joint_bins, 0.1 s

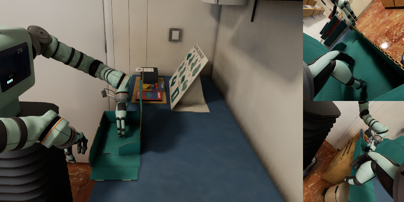R joints 56 85 -73 130 106 -35 -23, 340 -187 915, 2 8 -100, 21 97 8, 32, tips 12 17 104, 18 61 105, 4 61 105. L joints 50 38 -50 100 92 -73 -3, 445 36 875, 1 -1 -100, -18 98 -1, 61, tips 13 -3 104, 17 -77 105, 3 -77 105. Torso joints 268. Base. Camera 578 -764 1382, -1 91 -42, 100 2 2

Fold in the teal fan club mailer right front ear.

128 122 129 119 136 124 121 100 128 128 128 128 128 128 128 128 128 128 128 128 128 128 128 128 186 128 128 128 128 128 128 128 128 128 128 128 128 128
